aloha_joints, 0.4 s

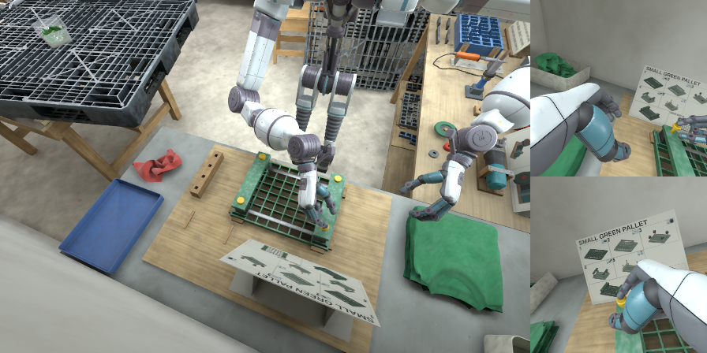R joints 38 15 -51 104 6 -58 93, 663 182 941, 18 72 -67, 96 -26 -2, 20, tips 21 30 153, 22 86 155, 9 55 93. L joints 53 93 -77 121 4 -16 137, 543 414 992, 32 -63 -71, -89 -46 1, 60, tips 21 -18 153, 30 -98 155, 6 -99 155. Torso joints 555. Base. Camera 1027 136 1726, -48 -23 -85, -37 93 -5
[0.917, 1.622, -1.342, 2.116, 0.073, -0.271, 2.392, 0.51, 0.021, -0.018, 0.153, 0.030, -0.098, 0.155, 0.006, -0.099, 0.155, 0.671, 0.263, -0.898, 1.812, 0.105, -1.010, 1.626, 0.17, 0.021, 0.030, 0.153, 0.022, 0.086, 0.155, 0.009, 0.055, 0.093, 0.555, 0.000, 0.000, 0.000]

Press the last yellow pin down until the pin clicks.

[0.918, 1.622, -1.339, 2.116, 0.078, -0.270, 2.389, 0.51, 0.021, -0.017, 0.153, 0.030, -0.097, 0.155, 0.006, -0.099, 0.155, 0.668, 0.263, -0.903, 1.793, 0.109, -0.999, 1.627, 0.18, 0.021, 0.030, 0.153, 0.019, 0.090, 0.155, 0.009, 0.055, 0.093, 0.554, 0.000, 0.000, 0.000]
